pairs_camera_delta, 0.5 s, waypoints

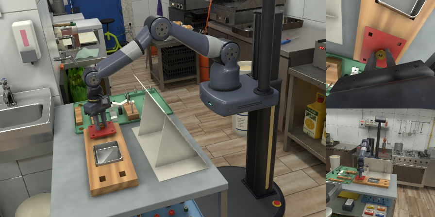R -268 75 1341, 8 90 43, -60 39 -70, 27. Base. Camera 1556, -8 -90 -43

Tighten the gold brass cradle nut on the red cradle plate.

position x=+0 y=+0 z=+0 rotation rx=+5.0 ry=+52.8 rz=+25.3 grip=-27 | base forward=+0 left=+0 turn_left=+0.0
